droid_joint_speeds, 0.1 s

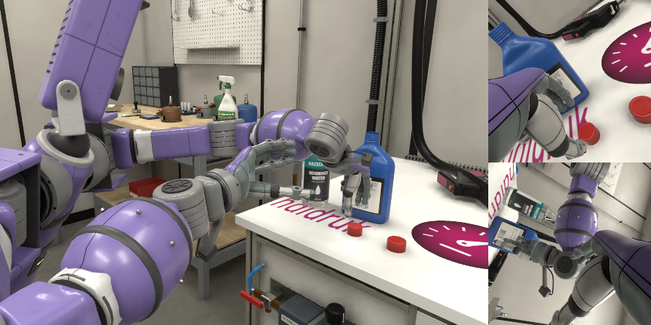R joints 117 65 -77 136 -4 -24 15, 542 -61 207, 98 19 -2, -18 95 26, 96, tips 15 -12 123, 21 106 124, 4 106 125, -13 107 122. L joints 130 14 -83 64 44 -104 92, 701 135 75, 9 10 -99, -62 -77 -14, 55, tips 15 -12 124, 23 -81 125, 6 -82 125, -10 -40 66. Torso joints 265. Camera 465 -666 393, -2 96 -26, 100 2 0

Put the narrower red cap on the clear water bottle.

[0.00, 0.00, 0.00, 0.00, 0.00, 0.00, 0.00, 0.00, 0.000, 0.000, 0.000, 0.000, 0.000, 0.000, 0.000, 0.000, 0.000, 0.000, 0.000, 0.000, -0.14, 0.02, -0.02, -0.03, -0.09, 0.13, 0.03, 0.43, 0.000, 0.000, 0.000, 0.000, 0.000, 0.000, 0.000, 0.000, 0.000, 0.000, 0.000, 0.000, 0.000]
